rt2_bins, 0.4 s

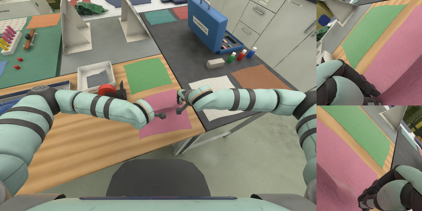R 444 -108 855, 1 0 -100, 96 26 1, 0, tips 13 40 104, 18 44 106, 6 39 105. L 394 71 853, 1 1 -100, -97 -26 -1, 0, tips 12 -31 105, 17 -43 106, 3 -41 106. Base. Head 0 52. Camera 134 -1 1350, 51 0 -86, 0 -100 0

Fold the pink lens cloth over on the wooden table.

0 129 129 135 128 128 128 255 126 106 137 130 141 135 127 137 132 130 129 135 128 128 128 255 128 128 128 128 128 128 128 128 128 128 128 128 128 128
